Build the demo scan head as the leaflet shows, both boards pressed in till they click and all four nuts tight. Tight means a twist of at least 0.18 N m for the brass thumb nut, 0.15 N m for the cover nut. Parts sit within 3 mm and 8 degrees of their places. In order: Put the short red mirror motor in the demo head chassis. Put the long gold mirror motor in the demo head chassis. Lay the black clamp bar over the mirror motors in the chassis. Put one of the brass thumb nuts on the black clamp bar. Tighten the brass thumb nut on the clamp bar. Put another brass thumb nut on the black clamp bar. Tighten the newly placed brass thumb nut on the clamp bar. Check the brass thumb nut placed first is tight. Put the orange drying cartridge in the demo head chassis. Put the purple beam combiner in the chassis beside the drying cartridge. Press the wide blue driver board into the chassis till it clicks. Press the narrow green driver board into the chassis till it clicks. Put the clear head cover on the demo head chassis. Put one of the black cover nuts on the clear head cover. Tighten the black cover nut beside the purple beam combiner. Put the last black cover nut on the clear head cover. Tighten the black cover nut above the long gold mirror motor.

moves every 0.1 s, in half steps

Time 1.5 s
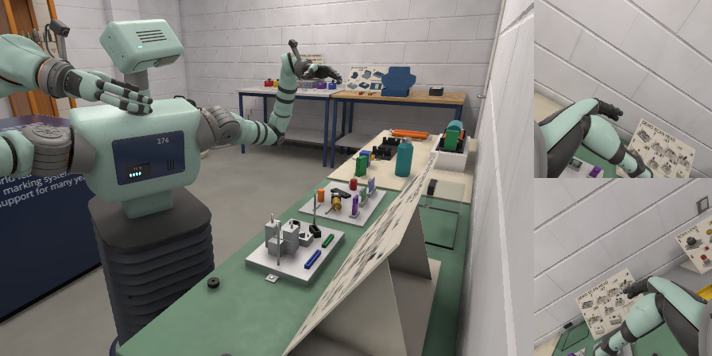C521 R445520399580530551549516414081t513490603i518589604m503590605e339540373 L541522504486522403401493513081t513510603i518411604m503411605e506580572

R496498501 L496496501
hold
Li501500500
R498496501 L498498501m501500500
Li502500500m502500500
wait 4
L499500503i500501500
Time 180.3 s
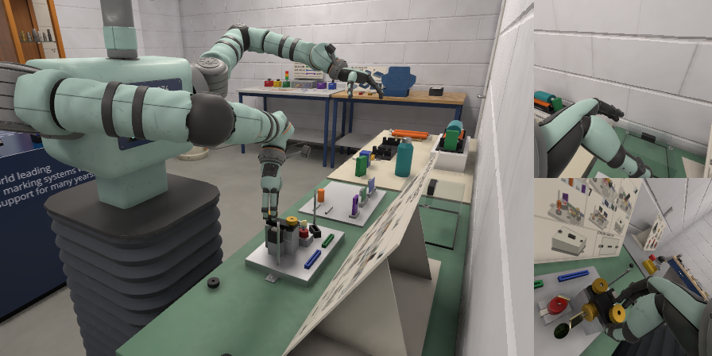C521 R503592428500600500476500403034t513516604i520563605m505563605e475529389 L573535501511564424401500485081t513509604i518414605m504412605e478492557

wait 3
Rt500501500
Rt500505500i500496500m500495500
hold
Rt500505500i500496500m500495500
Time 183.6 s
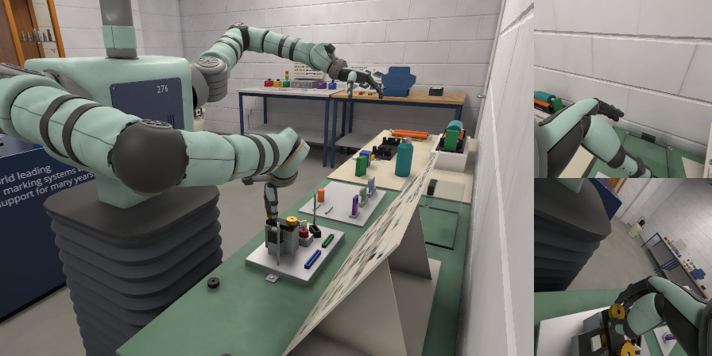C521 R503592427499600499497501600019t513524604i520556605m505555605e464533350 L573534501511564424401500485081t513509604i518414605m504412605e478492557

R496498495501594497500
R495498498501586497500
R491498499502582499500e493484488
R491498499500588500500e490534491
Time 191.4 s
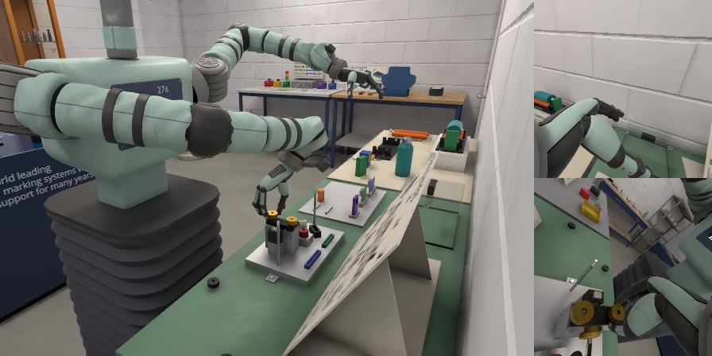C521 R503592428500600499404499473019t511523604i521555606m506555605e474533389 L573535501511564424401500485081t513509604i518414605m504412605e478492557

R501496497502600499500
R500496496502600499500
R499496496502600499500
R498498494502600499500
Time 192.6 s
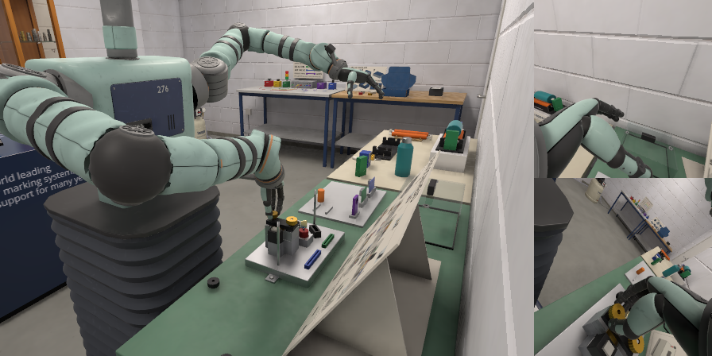C521 R503593427499600499536501593019t512524604i520555606m505554605e459533343 L573535501511564424401500485081t513509604i518414605m504412605e478492557

R490498497502598499500
R493496498499600498500
R494496500499600496500
R494498500499600496500
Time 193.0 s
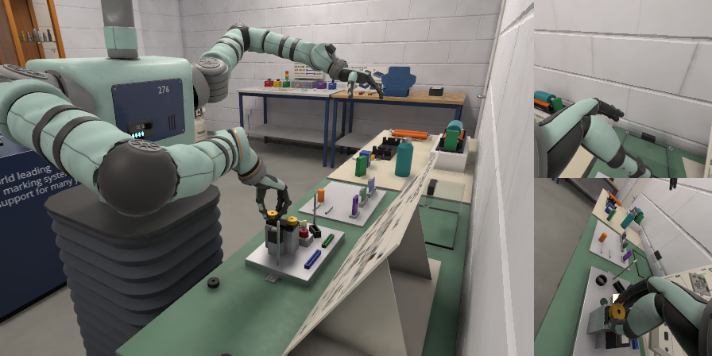C521 R503593427499600500594501534019t512524604i520555606m505555605e461539347 L574535501511564424401500485081t513509604i518414605m504412605e477492557

R496498501499600498500
R496496501497600499500i498489497m500495499
R498496501497594499500
R498496501497560497500
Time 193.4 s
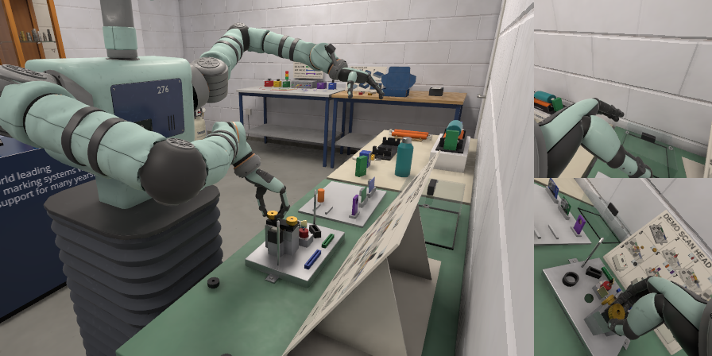C521 R503593427499600501592501460019t512523604i520554606m505554605e468541363 L573535501511564424401500485081t513509604i518414605m504412605e478492557

R496496500497522497500
R496496500
Rt503509498i499492498m500498499
Rt502506499i499495499m500499500
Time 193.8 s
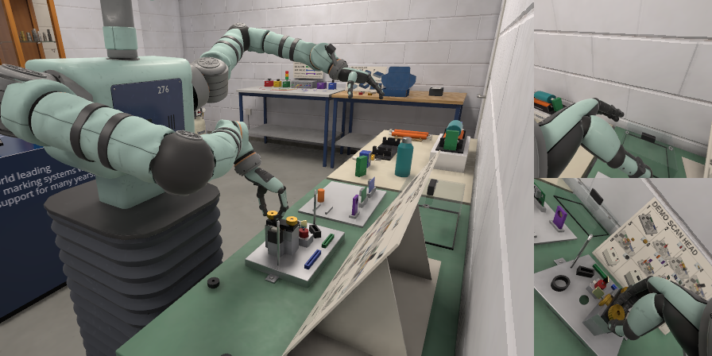C521 R503593427501600500587500451019t512522604i520554606m505554605e469540365 L573535501511564424401500485081t513509604i518414605m504412605e478492557

R496496500500500500500t501502500i500498500
Rt500499500i499500500m500500499
Rt500499500i500501500m500501500
R497498499t500498500m500502500
Rt500498500i500502499m500502500
Rt500495500i500506499m500505500
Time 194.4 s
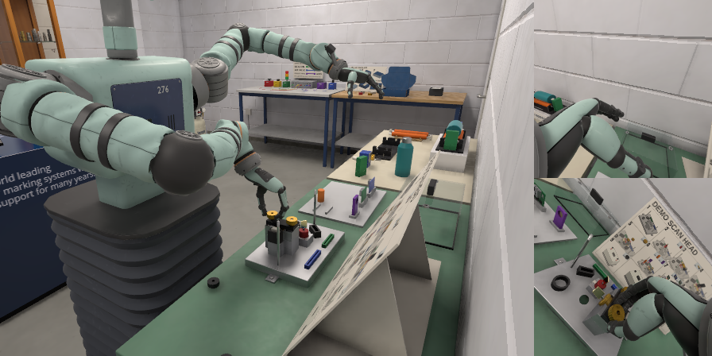C521 R503593427500600500587500451024t512520604i520556606m505556605e469540365 L573535501511564424401500485081t513509604i518414605m504412605e477492557

Rt501494500i500508499m500507500
Rt501496500i500506500
hold
R497496499500496500500m501501500
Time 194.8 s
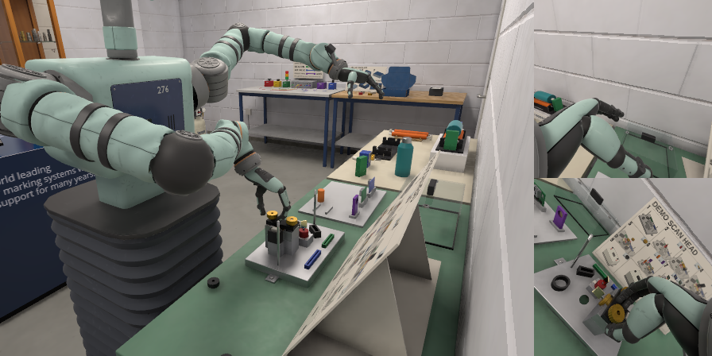C521 R503593428500600500587500451035t512515604i520563605m505563605e469540365 L573535501511564424401500485081t513509604i518414605m504412605e478492557

R496498500500462500500
R494498500500422500500
R495496498500404500500i500499500
R494496496502400499500e462492427
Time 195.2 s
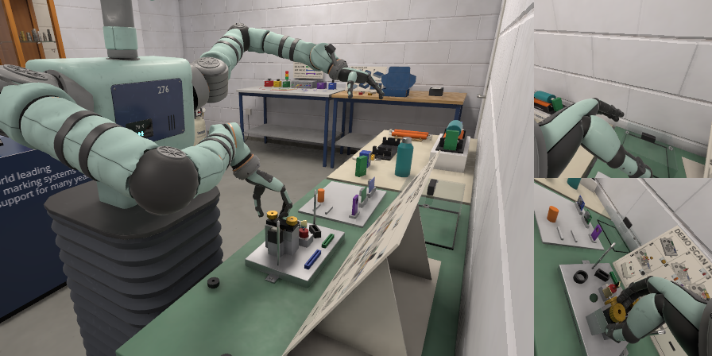C521 R502593428499600499600501497036t512515604i520564606m506563605e463544355 L573535501511564424401500485081t513509604i518414605m504412605e478492557

R497496497502398499500
R499498498502398499500
R499498498503398501500
R499496498503398501500
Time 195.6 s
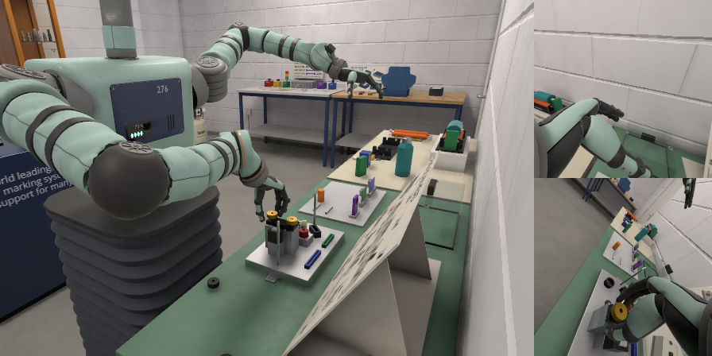C521 R502593427499600499579501561035t512515604i520563606m506563605e458537344 L573534501511564424401500485081t513509604i518414605m504412605e478492557

R503494497502400499500
R503494497502402499500
R503494501504400500500
R501494502503398501500
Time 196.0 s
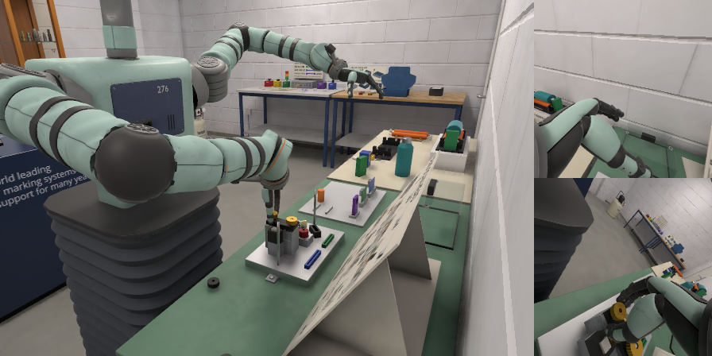C521 R503593427500600499506501600035t512515604i520563606m506563605e461535347 L573535501511564424401500485081t513509604i518414605m504412605e478492557

R499494503503400501500
R499496503503400501500
R499496503500398500500
R499496503499398498500
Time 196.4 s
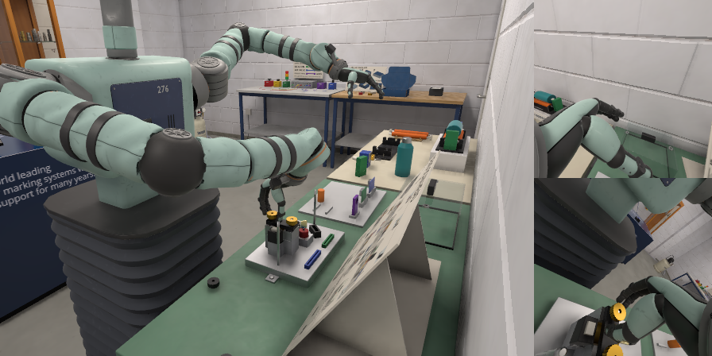C521 R503593427500600500435499576035t512515604i520563606m506563605e468538362 L574535501511564424401500485081t513509604i518414605m504412605e477492557

R497496503498400501500
R496496501498400501500
R496496501499398498500
R496498501499398498500e511476581
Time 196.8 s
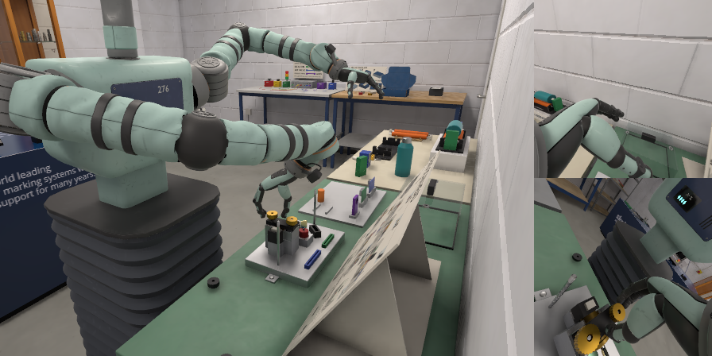C521 R503593428499600501401499510035t512515604i520563606m506563605e473535382 L573535501511564424401500485081t513509604i518414605m504412605e477492557

R496498501497400499500
R494496502497400499500
R494496500499400498500e500506528
R495496498499398498500e500500511
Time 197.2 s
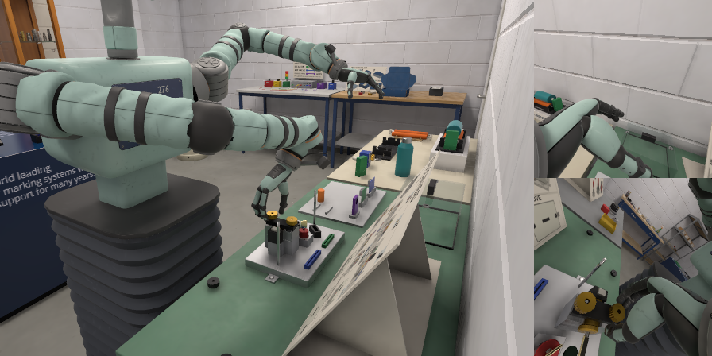C521 R503593428499600501421500438035t512515604i520563606m506563605e474533391 L573535501511564424401500485081t513509604i518414605m504412605e477492557

R495496498499398498500e502484499
R495496498499406498500e505478490
R495496498499440498500
R497498497498478501500
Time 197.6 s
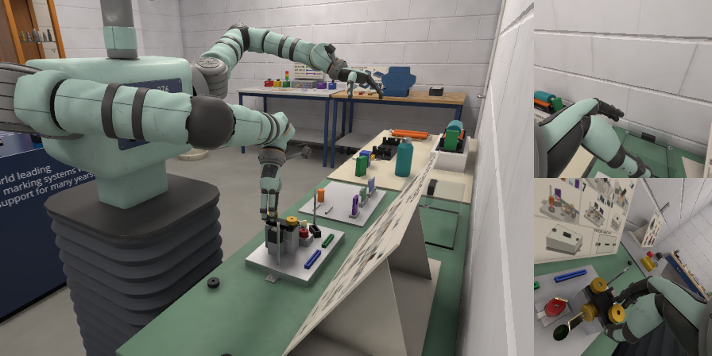C521 R502593428500600500472500404035t512515604i520563606m506563605e475530389 L573535501511564424401500485081t513509604i518414605m504412605e478492557

hold
hold
R496496501
hold
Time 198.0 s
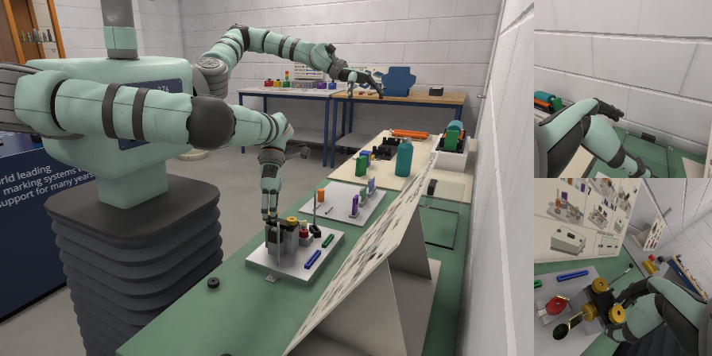C521 R503593428500600499476499403035t512515604i520563606m506563605e475530389 L574535501511564424401500485081t513509604i518414605m504412605e477492557

hold
hold
Rt500505500i500494500m500495500
hold
Rt500505500i500494500m500495500
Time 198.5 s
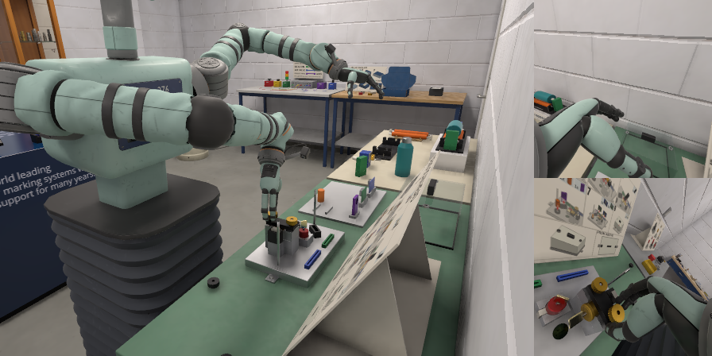C521 R503593428500600499476499403029t512518604i520559606m506560605e475530389 L573535501511564424401500485081t513509604i518414605m504412605e477492557

Rt500504500i500494500m500495500
Rt500504500i500494500m500495500
Rt500504500i500499500m500495500
Rt500499500m500495500
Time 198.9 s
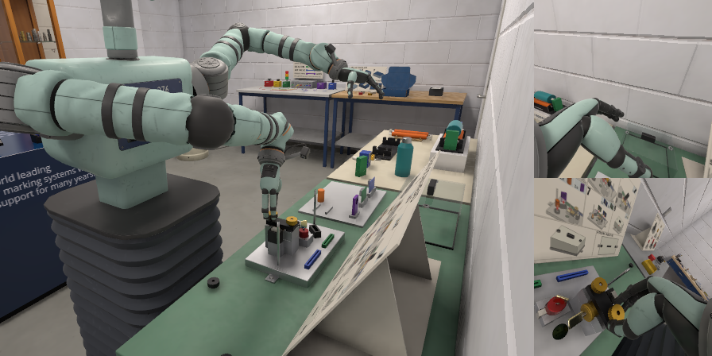C521 R502592428500600499476499403021t513521605i521555606m506554606e475530389 L573535501511564424401500485081t513509604i518414605m504412605e477492557

Rt500503499i499495499m500499499
Rt501508498i499493498m499497498
Rt501509498i499493498
Rt501508498
Rm500497499
Re496520500
R497496499501526497500t500507499
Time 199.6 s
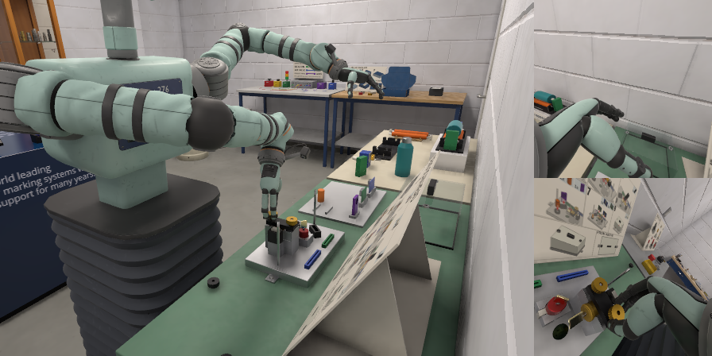C521 R503593428500600499476499403019t513523604i521554606m505554605e474532389 L573535501511564424401500485081t513509604i518414605m504412605e477492557

R498496501501568497500
R499496503502592499500t501508498e499500522
R501496502500598500500
R500498500500600500500i498493498m500495498
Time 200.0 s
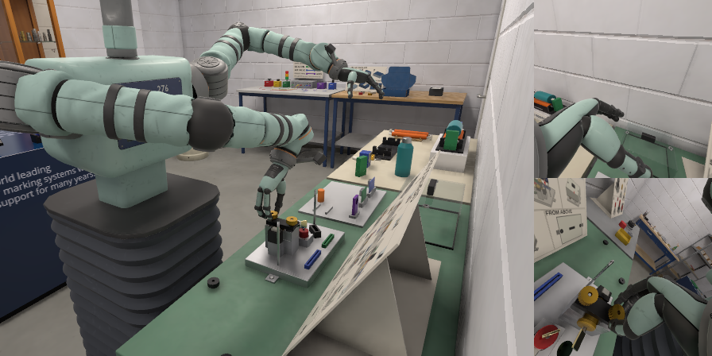C521 R503593428500600500424500435019t512523604i521555606m505555605e474531392 L573534501511564424401500485081t513509604i518414605m504412605e478492557

R500496500500600500500t502508498i498492498m500494498
R499496498502600499500t502508498i498491498
R501496497502600499500
R501496497500600500500
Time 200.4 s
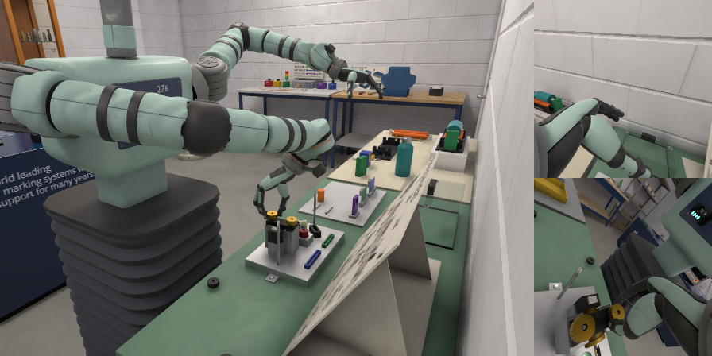C521 R503593428500600499400500506019t512524604i520555606m505555605e474532383 L573534501511564424401500485081t513509604i518414605m504412605e478492557

R500496496500600500500e484526416
R498496494502600499500
R498498494502600499500
R498498494502600499500
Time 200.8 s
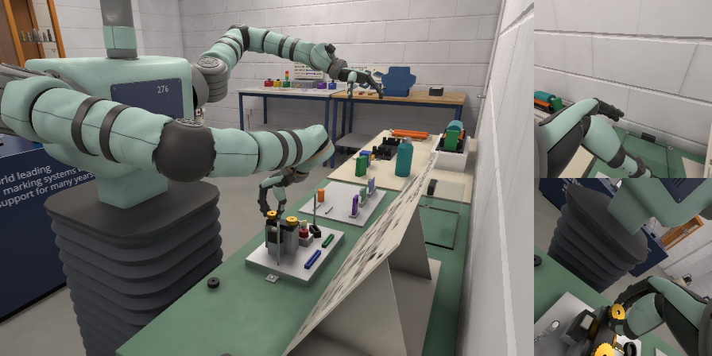C521 R503593428500600499432501573019t512524604i520555606m505554605e469536364 L573535501511564424401500485081t513509604i518414605m504412605e478492557

R498496494500600500500e462500416
R498496494500600500500
R495498493501600497500
R495498493501598497500
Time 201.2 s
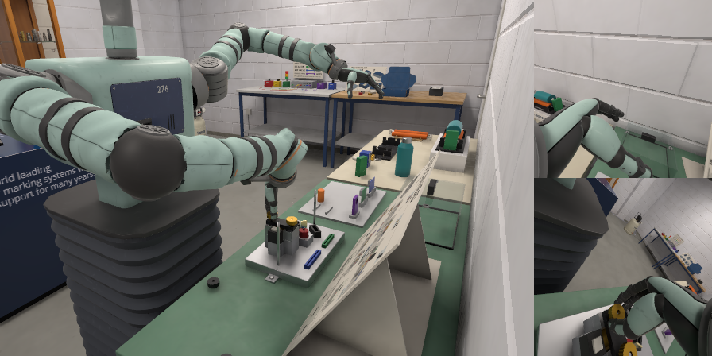C521 R503593428499600498502502600019t512524604i520555606m505555605e462534348 L573535501511564424401500485081t513509604i518414605m504412605e478492557

R495498493501594497500
R492498495500592500500e492478484
R490498497500594500500e491530493
R492498496501598497500e496550508
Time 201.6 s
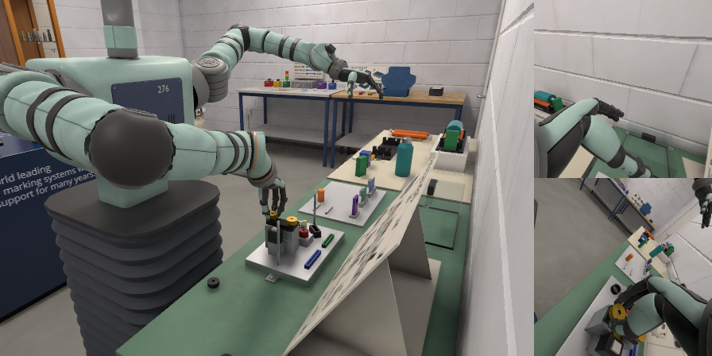C521 R503593427498600499561502579019t512524604i520555606m505555606e460530344 L574535502511564424401500485081t513509604i518414605m504412605e478492557

R492498496501600497500
R493498498499602498500
R494498500497602499500
R496498501497600499500
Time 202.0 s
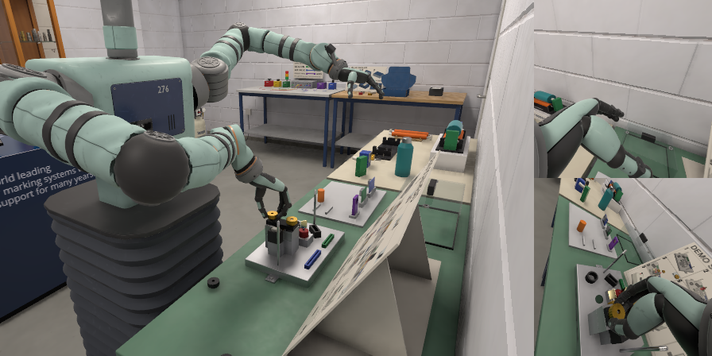C521 R503593427498600501599502515019t513524604i521555606m505555605e464537353 L573535501511564424401500485081t513509604i518414605m504412605e477492557

R498498501497600499500
R497496499497580497500
R496496500497540497500
Rt502508499i499493498m500497499
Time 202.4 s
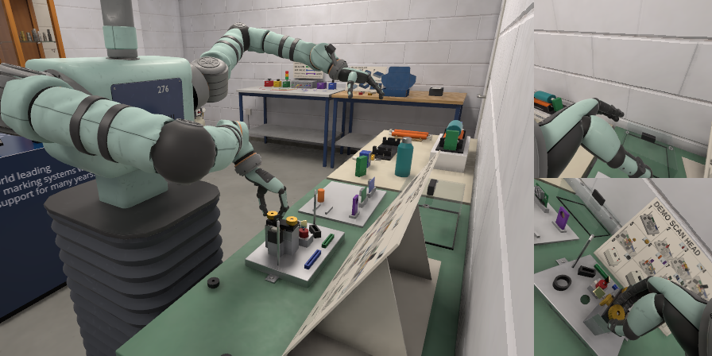C521 R503593428500600501588501452019t512523604i520554606m505553605e470536365 L574535501511564424401500485081t513509604i518414605m504412605e478492557

Rt502507499
Ri499494498
Rt501504499i499497499m500498499
Rt500501500i500499500m500499500
Rt499499500i500501500m500501500
Rt500498500i500501500m500502500
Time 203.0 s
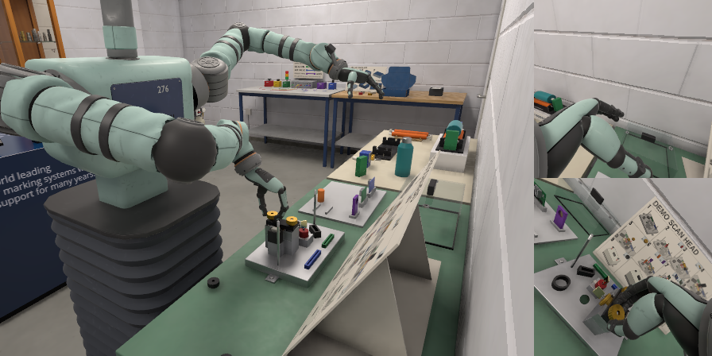C521 R503593428500600501587500452022t512521605i521556606m505555605e470535366 L573535501511564424401500485081t513509604i518414605m504412605e477492557

Rt500498500i499502500m500502500
Rt500497500i499502500m500503500
Rt500493500i499510499m500507500
Rt500496500i500508499
Ri500505499
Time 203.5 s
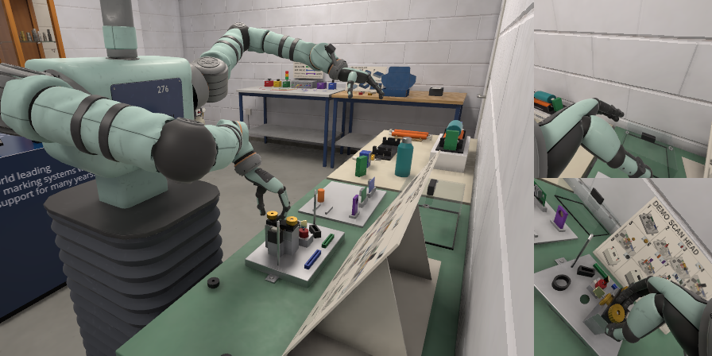C521 R503593428500600501587500452035t512516605i520564605m505562605e470535366 L573535501511564424401500485081t513509604i518414605m504412605e478492557

hold
R497498499500482500500i500499500
R496498500500442500500
R495496498500412500500e465518428
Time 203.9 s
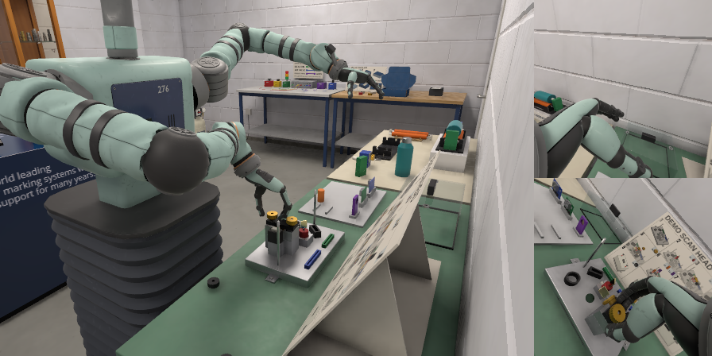C521 R502593428499600500598501479035t512516605i520563605m505563605e468538361 L574535502511564424401500485081t513509604i518414605m504412605e478492557

R494496496502400499500
R495498498502398499500
R497498497502398499500
R499496498502398499500
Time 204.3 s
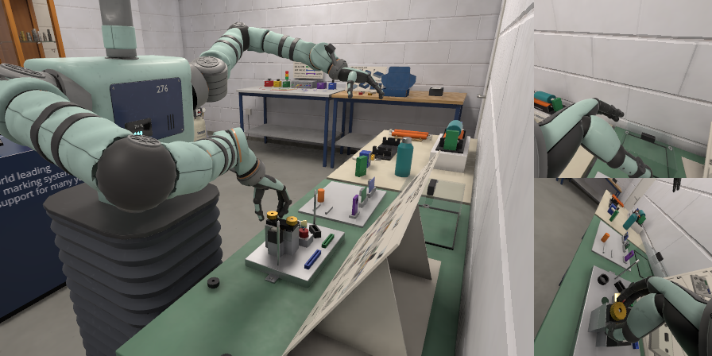C521 R502593427499600499590501544035t512516605i520563605m505563605e460537346 L573534501511564424401500485081t513509604i518414605m504412605e478492557

R499496498503400501500
R501496497503402501500
R506494498502404499500
R506494498502404499500
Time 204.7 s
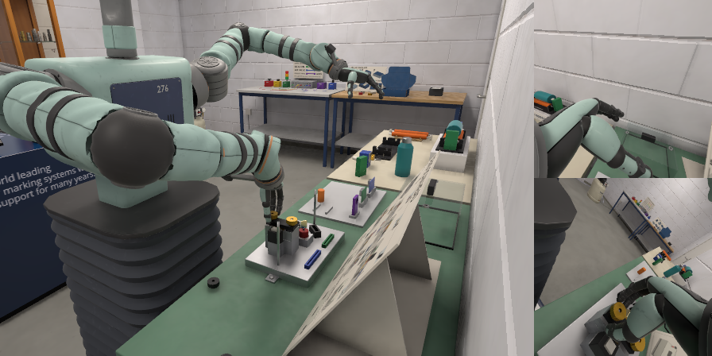C521 R503593427500600498527502596035t512516605i520563605m505563605e461528345 L573535501511564424401500485081t513509604i518414605m504412605e478492557

R500494500503402501500
R498496501503400501500
R499496503503400501500
R500496504501400502500
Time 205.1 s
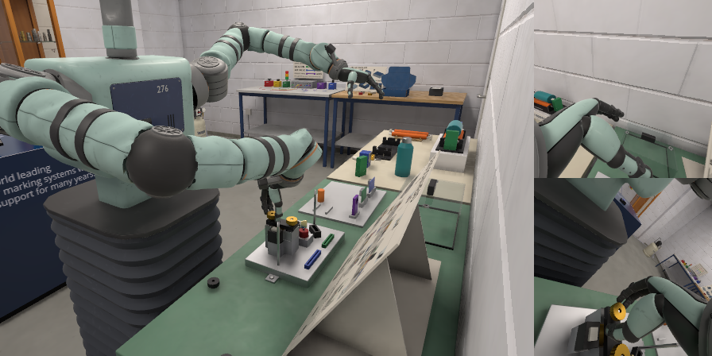C521 R503593427500600500453500588035t512516605i520563605m505563605e466536355 L573535501511564424401500485081t513509604i518414605m504412605e478492557

R497496503498400501500
R497496503497400499500
R497496503497400499500
R496498501498400501500
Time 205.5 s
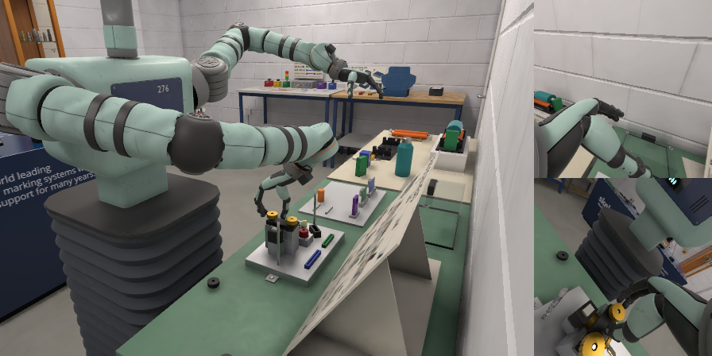C521 R503593428500600500405500531035t512516605i520563605m505563605e472535374 L573535501511564424401500485081t513509604i518414605m504412605e477492557

R496498500497398499500
R496496501499398498500e509480576
R496496501497400499500
R496496500497400499500
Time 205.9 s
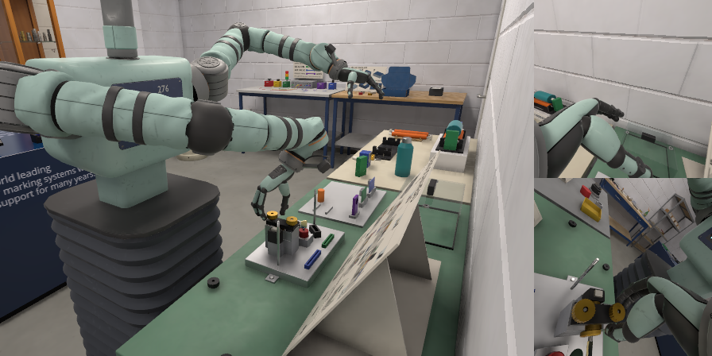C521 R503593428500600501406500465035t512516605i520563605m505563605e474532390 L573535501511564424401500485081t513509604i518414605m504412605e478492557

R496496500497400497500
R495498498499400496500e502492506
R494498496499400498500e504480494
R494496496497418499500e503478490
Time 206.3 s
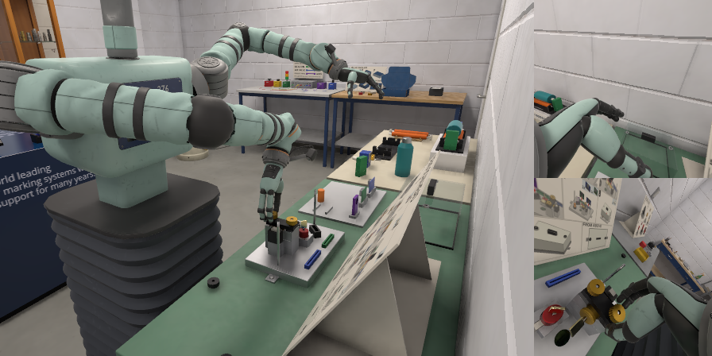C521 R503593428501600501465501406035t512516605i520563605m505563605e475530390 L573535501511564424401500485081t513509604i518414605m504412605e478492557

R495496498498456501500
R498496501500488500500
hold
hold
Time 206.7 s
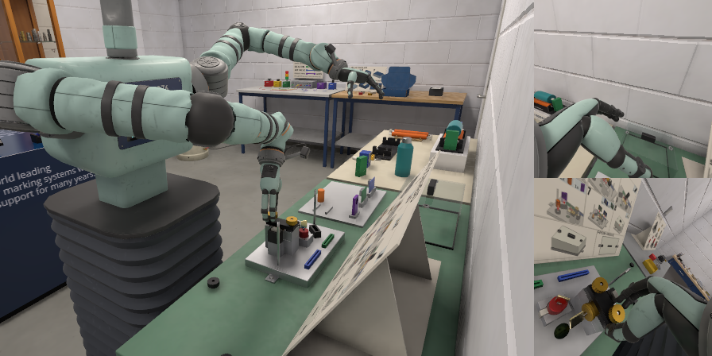C521 R503593428500600500476500403035t512516605i520563605m505563605e475529389 L574535501511564424401500485081t513509604i518414605m504412605e478492557

hold
Rt501502500i500499500m500498500
Rt501505500i500495500m500495500
Rm500495500
Rt500505500i500495500m500495500
Rt500504500i500495500m500495500
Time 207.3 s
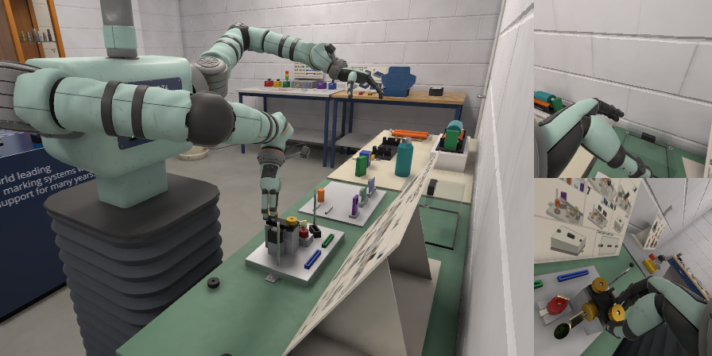C521 R503593428501600500476500403025t513520605i520558605m505558605e475529389 L573535501511564424401500485081t513509604i518414605m504412605e478492557

Rt500504500i500495500m500495500
Rt500502500i500495500m500499500
Ri500499500m500498499
Rt500506498i499498499m500496498
Rt501510497i499497499m500495498
hold
Ri500495499m500494498
